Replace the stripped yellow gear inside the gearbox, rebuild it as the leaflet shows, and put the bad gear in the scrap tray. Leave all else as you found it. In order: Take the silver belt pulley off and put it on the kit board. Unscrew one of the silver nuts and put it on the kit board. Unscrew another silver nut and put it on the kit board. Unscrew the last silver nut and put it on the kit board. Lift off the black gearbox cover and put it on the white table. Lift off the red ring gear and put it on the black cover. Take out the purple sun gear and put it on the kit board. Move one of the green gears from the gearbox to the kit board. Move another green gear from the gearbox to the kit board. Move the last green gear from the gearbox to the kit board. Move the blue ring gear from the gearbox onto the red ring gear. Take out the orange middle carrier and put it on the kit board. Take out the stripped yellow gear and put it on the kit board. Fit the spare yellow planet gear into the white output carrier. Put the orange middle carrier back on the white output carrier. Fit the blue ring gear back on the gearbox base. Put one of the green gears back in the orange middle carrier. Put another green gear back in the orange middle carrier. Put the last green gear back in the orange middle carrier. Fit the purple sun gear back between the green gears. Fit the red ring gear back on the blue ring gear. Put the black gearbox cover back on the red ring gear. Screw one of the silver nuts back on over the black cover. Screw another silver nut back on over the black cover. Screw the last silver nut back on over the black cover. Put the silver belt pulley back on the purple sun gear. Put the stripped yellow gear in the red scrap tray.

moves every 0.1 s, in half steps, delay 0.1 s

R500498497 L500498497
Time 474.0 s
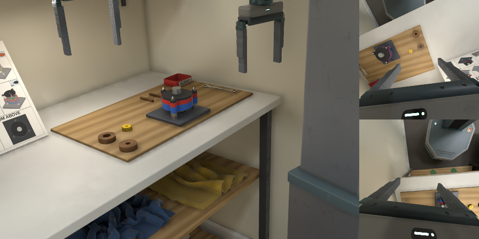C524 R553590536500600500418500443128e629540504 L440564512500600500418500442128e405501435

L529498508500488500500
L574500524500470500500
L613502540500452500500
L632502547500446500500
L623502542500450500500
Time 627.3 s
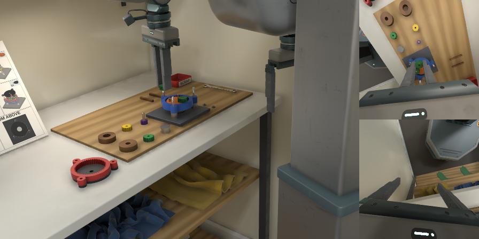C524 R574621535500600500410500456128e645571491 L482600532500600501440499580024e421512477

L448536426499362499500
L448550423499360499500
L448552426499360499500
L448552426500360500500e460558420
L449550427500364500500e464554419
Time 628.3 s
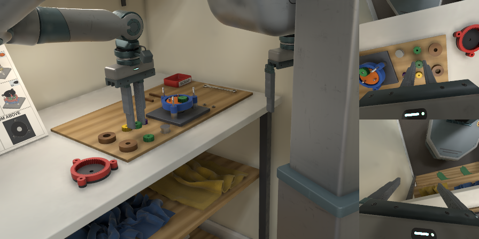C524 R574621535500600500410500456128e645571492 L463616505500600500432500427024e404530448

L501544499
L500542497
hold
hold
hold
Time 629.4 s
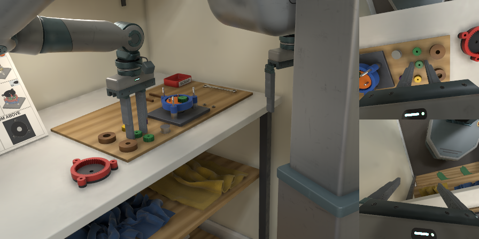C524 R574621535500600500410500456128e645571492 L463623505500600500433500426036e405534446

L504442502
L523418522500498500500e503462536
L548406543
L571406565500498500500
L587416577500498500500
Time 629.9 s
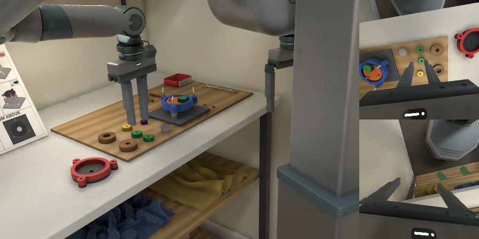C524 R574621535500600500410500456128e645571491 L466612508500600500434500425036e405529451

L598442589500496500500
L606470595e599492608
L607488600500496500500
L602496594
L572498564
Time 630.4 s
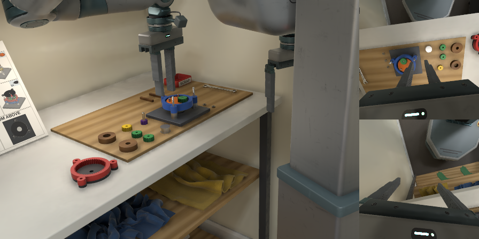C524 R574621535500600500410500456128e645571491 L486601527500600499435499424036e422526472

L537502531
L507518507
L499536499
L497534497
hold
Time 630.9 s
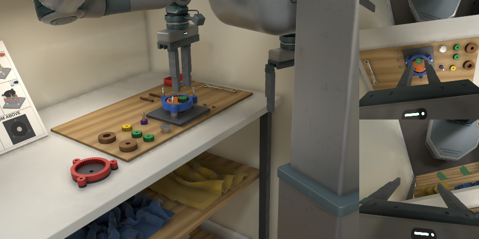C524 R574621535500600500410500456128e645571491 L495603535500600500436499423036e432527479

L501504499
hold
hold
hold
hold
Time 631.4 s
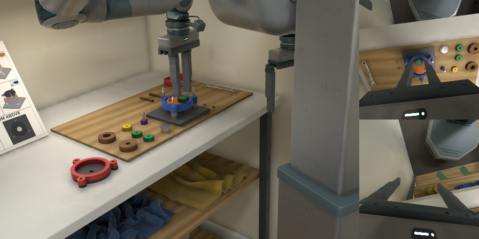C524 R574621535500600500410500456128e645571491 L495606535500600500436500423036e433529478

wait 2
L497510497500502500500
L497522497500504500500
L497528497
L499524499
L500514497500502500500
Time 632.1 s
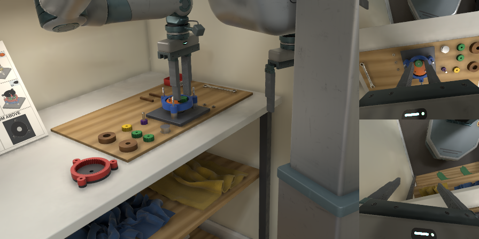C524 R574621535500600500410500456128e645571491 L495609535500600500434500424036e433530478

L500508497
hold
hold
hold
L500498497500500500482
hold
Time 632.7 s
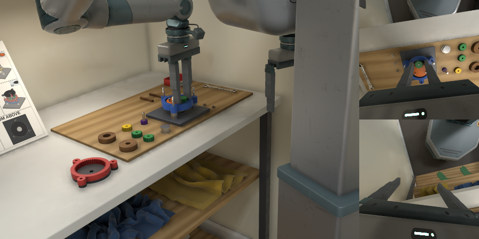C524 R574621535500600500410500456128e645571491 L495611535500600500434499425036e434532478

hold
hold
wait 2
L499456499e491474508
L499422499e484456512
L497418497
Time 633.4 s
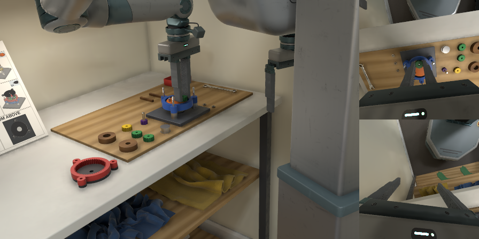C524 R574621535500600500410500456128e645571491 L495608535500600500434499425025e434531478

L491448490500500500500
L459480464
L422492436
L394498410
L390502403e396494408
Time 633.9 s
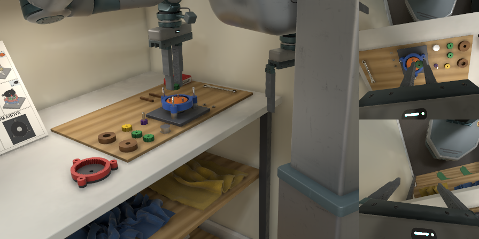C524 R574621535500600500410500456128e645571491 L488599529499600500434500425025e426525475

L414524424
L448552452
L480584478
L495604491
L499602499
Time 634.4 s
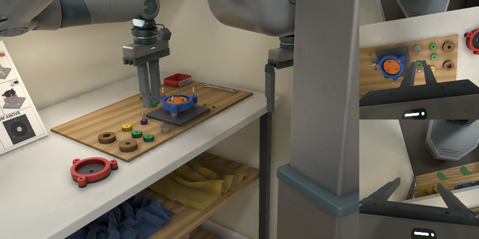C524 R574621535500600500410500456128e645571491 L474609517500600500434500425025e412528461

L500586497e522540494
L500552497
hold
L499506499
hold
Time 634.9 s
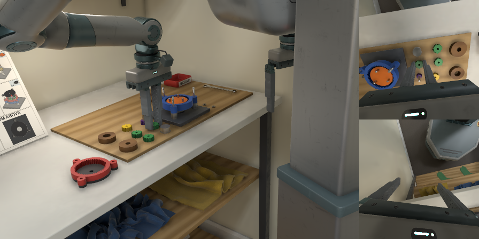C524 R574621535500600500410500456128e645571491 L474623517500600500434500425025e415536459

hold
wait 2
L500498497500500500515
L500498497500500500512
hold
hold
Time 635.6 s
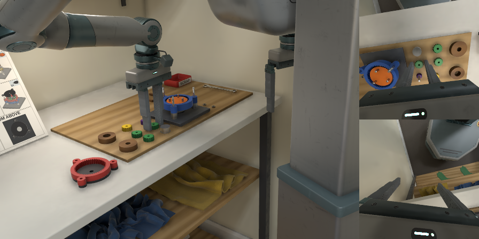C524 R574621535500600500410500456128e645571491 L474623517500600500434499425037e415536459

L500490500
L500452500
L500410500
L499376499
L499372496e475434514
L500406497
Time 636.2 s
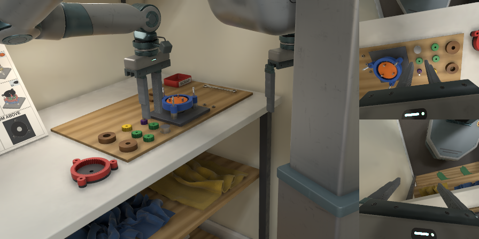C524 R574621535500600500410500456128e645571491 L474611517499600500434500425037e413531460

L504448502
L526484528
L550498560500500500540
L577502593500502500540
L590504607500502500540
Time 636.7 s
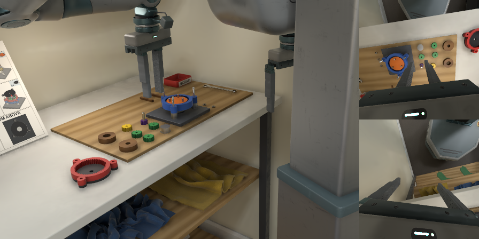C524 R574621535500600500410500456128e645571491 L477600521500600500434500425038e414524465

L578506591500500500533
L554506562e566498551
L524506529503500500500
L507508510
L500528500
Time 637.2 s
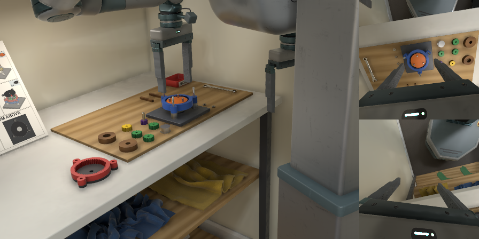C524 R574621535500600500410500456128e645571491 L491601538500600499434499425102e431525479

L500548497
L500546497
hold
hold
hold
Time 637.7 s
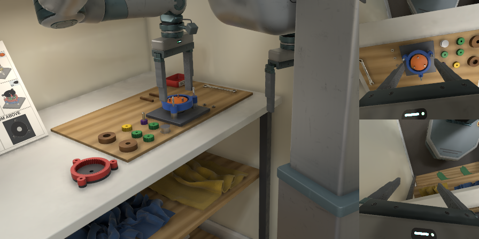C524 R574621535500600500410500456128e645571491 L491608539500600500433499425102e433529478

hold
hold
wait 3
L499512499500498500500
L499528501
L500536500
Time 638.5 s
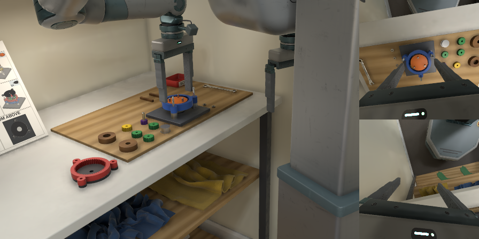C524 R574621535500600500410500456128e645571491 L491609539500600500434500425102e433529478

L500532500
hold
hold
L500500497
L500498497500500500485
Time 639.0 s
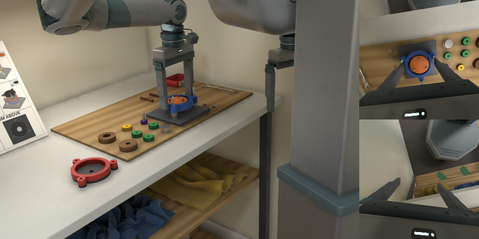C524 R574621535500600500410500456128e645571491 L491615539500600500434499425102e434532478

hold
L499498499
hold
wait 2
L500488497
L500474497
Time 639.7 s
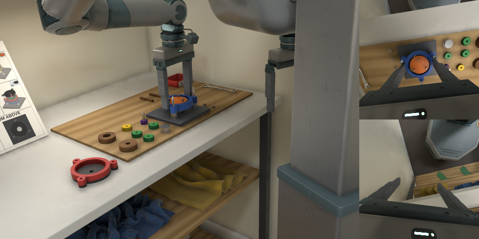C524 R574621535500600500410500456128e645571491 L491615539500600500434499425091e435532478

L500456497
L497442497e487468509
L497434497
L499434499
L500454497
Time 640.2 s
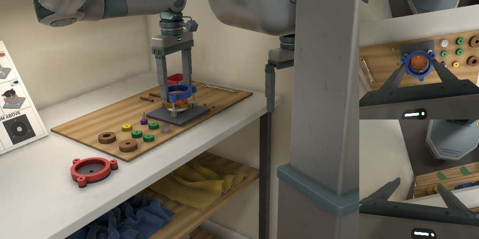C524 R574621535500600500410500456128e645571491 L491605539500600500434500425091e432528479

L500474497
hold
hold
hold
L471492456
L444486415
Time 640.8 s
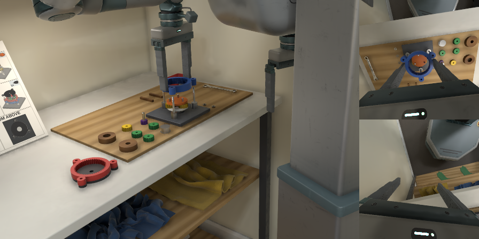C524 R574621535500600500410500456128e645571491 L491601539500600499434499425091e431525479

L419486379e393496413
L414492367e394498402
L414504367e400498397
L415518369e409504388
L415528372e416506382
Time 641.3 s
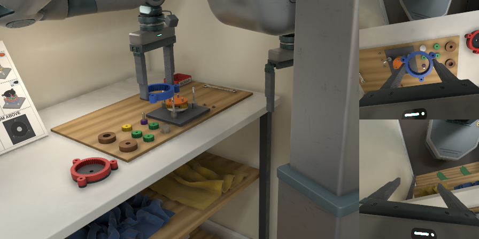C524 R574621535500600500410500456128e645571491 L477599518500600501434500425091e412525463

L414536370e423506375
L415538372500498500500e428500371
L417538370
L418536372
L418538372
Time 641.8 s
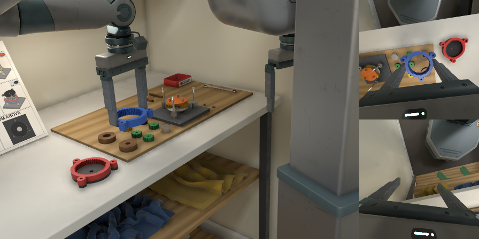C524 R574621535500600500410500456128e645571491 L459606491500600501434500424091e396525436

L418538375
L422536379
L436528401
L456522429499500501500
L476522462e494492467
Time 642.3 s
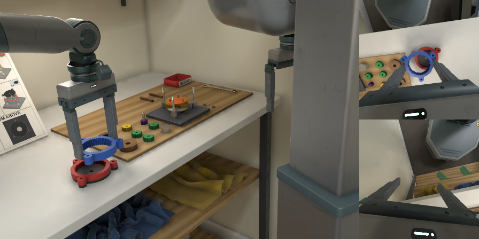C524 R574621535500600500410500456128e645571491 L442614466500600500435500424091e387522406

L491526484e499500493
L499520496
hold
hold
hold
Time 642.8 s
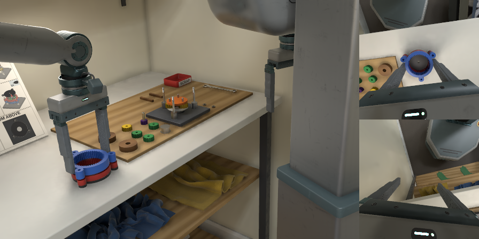C524 R574621535500600500410500456128e645571492 L439619461499600500435499424091e386522402

hold
hold
L501498501
hold
hold
hold
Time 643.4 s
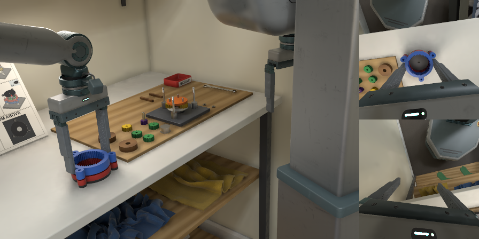C524 R574621535500600500410500456128e645571492 L439619461499600500435499424091e386522403

L500498500500500500514
L501498499500500500511
hold
L501498499
L501494499
L501468499
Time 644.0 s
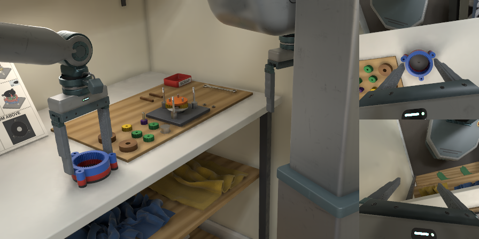C524 R574621535500600500410500456128e645571492 L439619462499600500435499424102e386522403

L501444501
L509444510
L520462525500500500471
L544476563
L565478598
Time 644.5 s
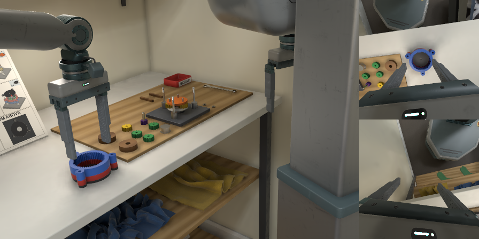C524 R574621535500600500410500456128e645571492 L441610464499600500435500424075e385519404

L584476624e540530650
L590472631e551524659
L592470633e560516657
L590470631e567512650
L592470630e574508643
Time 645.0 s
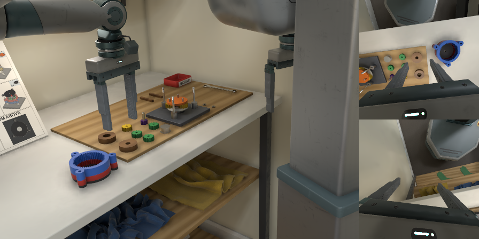C524 R574621535500600500410500456128e645571492 L458606490499600499435499424073e393524432

L592472630501502499500e582504637
L590474631e588500628
L590482631e595498622
L589488633
L589494630
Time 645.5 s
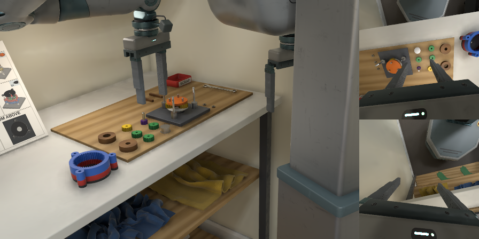C524 R574621535500600500410500456128e645571492 L477601518500600499434499425073e411525461

L578498615
L564502593
L539502557
L516504526
L503518506
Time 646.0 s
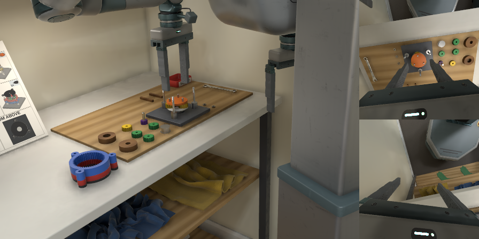C524 R574621535500600500410500456128e645571491 L491601539500600499434499425073e431525479

L499534499
L500532497
L499518499
hold
hold
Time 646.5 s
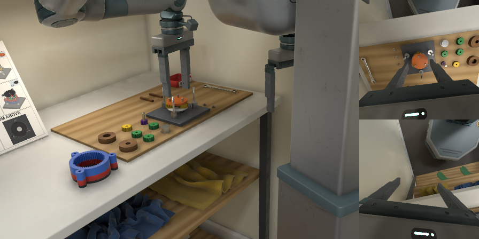C524 R574621535500600500410500456128e645571491 L491606539500600500434500425073e433528479

L499498496
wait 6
L499498496
hold
hold
hold
L497514497500502500500
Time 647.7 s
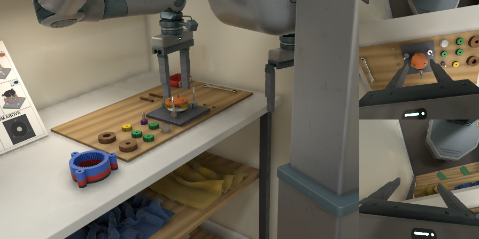C524 R574621535500600500410500456128e645571491 L491606539500600500434500425073e432528478

L497530494e507512499
L497540494e509516498
L499534496e509514498
L499522499e507510499
L500510497
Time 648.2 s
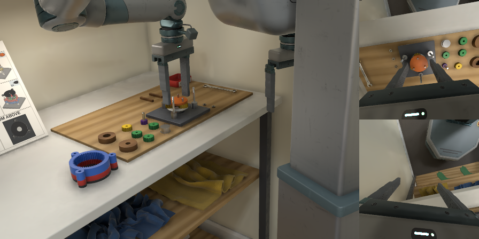C524 R574621535500600500410500456128e645571491 L491612539500600500433500426073e433530478

hold
hold
L499498499500500500484
hold
hold
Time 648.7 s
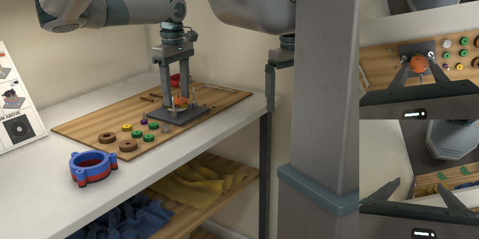C524 R574621535500600500410500456128e645571491 L491613539500600500433500426062e433531478

hold
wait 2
L500452497
L500412497
L499394499
L497414494
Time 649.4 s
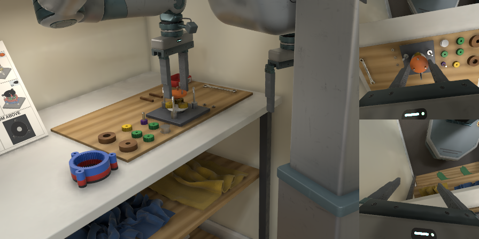C524 R574621535500600500410500456128e645571491 L491605539500600500433500426062e432528478

L492450491
L482476484
L445496458e449494465
L407504428e412496431
L378518405e391498405
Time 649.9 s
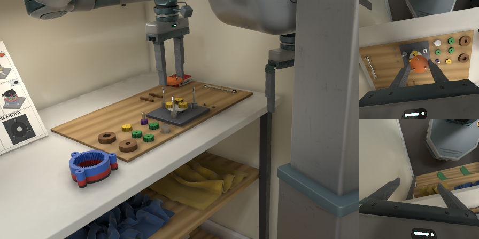C524 R574621535500600500410500456128e645571491 L486597535499600500433499426062e427523477

L371532398
L374548398
L378558403
L381562406e426510383
L387562409e436506388
